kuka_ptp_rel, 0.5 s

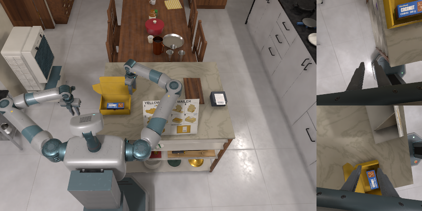R joints 103 31 -95 93 -79 91 -7, 637 -153 261, 0 0 -100, -93 36 0, 50. L joints 95 55 -90 130 94 -90 71, 466 254 198, 0 -1 -100, -5 -100 1, 30. Torso joints 752. Base. Camera -468 -287 1637, 57 -3 -82, -2 -100 3

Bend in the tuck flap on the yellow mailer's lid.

R: PTP_REL {A1 2.27, A2 -13.30, A3 2.82, A4 -21.85, A5 1.99, A6 6.43, A7 -20.64}
L: PTP_REL {A1 1.59, A2 -8.80, A3 2.30, A4 -21.24, A5 4.18, A6 -1.02, A7 -21.95}
L: GRIP(73.7)
